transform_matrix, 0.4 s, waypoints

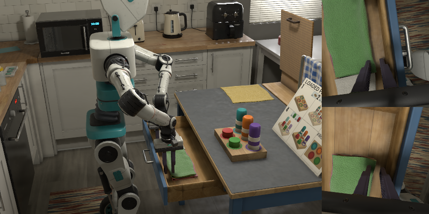R 251 -375 755, 0 0 -100, -100 -2 0, 24. L 248 -179 754, -3 -20 -98, -100 -1 3, 24. Base. Camera 3 -1851 1776, 13 90 -42, 99 -16 -3
right matrix: 0.020 -1.000 0.005 0.251 -1.000 -0.020 0.000 -0.375 0.000 -0.005 -1.000 0.755; gripper: 0.024
left matrix: 0.021 -0.999 -0.028 0.248 -0.979 -0.015 -0.204 -0.179 0.203 0.032 -0.979 0.754; gripper: 0.024
base: 0.000 0.000 0.000

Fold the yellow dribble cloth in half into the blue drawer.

right matrix: 0.019 -1.000 0.008 0.253 -1.000 -0.019 0.003 -0.376 -0.002 -0.008 -1.000 0.779
left matrix: 0.019 -0.999 -0.033 0.249 -0.979 -0.012 -0.202 -0.179 0.201 0.036 -0.979 0.779
